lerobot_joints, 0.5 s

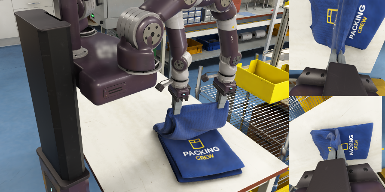R joints 2 56 30 71 9 21 11, 496 -191 1012, 2 6 -100, -36 -93 -6, 9. L joints -52 54 30 81 -10 17 40, 311 -115 1011, 2 5 -100, -36 -93 -6, 8. Torso joints 987. Base. Camera -408 -804 1637, 54 68 -49, 79 -62 2
{"right_j1.pos": 1.8, "right_j2.pos": 56.5, "right_j3.pos": 30.2, "right_j4.pos": 70.8, "right_j5.pos": 9.0, "right_j6.pos": 21.5, "right_j7.pos": 11.3, "right_grip.pos": 9, "left_j1.pos": -52.2, "left_j2.pos": 54.0, "left_j3.pos": 29.7, "left_j4.pos": 80.5, "left_j5.pos": -9.6, "left_j6.pos": 17.4, "left_j7.pos": 40.2, "left_grip.pos": 9, "t1.pos": 987.0, "forward.pos": 0.0, "left.pos": 0.0, "turn_left.pos": 0.0}

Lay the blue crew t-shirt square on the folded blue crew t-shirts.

{"right_j1.pos": 4.0, "right_j2.pos": 57.8, "right_j3.pos": 31.3, "right_j4.pos": 70.0, "right_j5.pos": 11.6, "right_j6.pos": 19.8, "right_j7.pos": 6.9, "right_grip.pos": 5, "left_j1.pos": -54.3, "left_j2.pos": 57.1, "left_j3.pos": 29.2, "left_j4.pos": 77.4, "left_j5.pos": -10.3, "left_j6.pos": 17.9, "left_j7.pos": 42.9, "left_grip.pos": 6, "t1.pos": 987.0, "forward.pos": 0.1, "left.pos": 0.0, "turn_left.pos": 0.0}
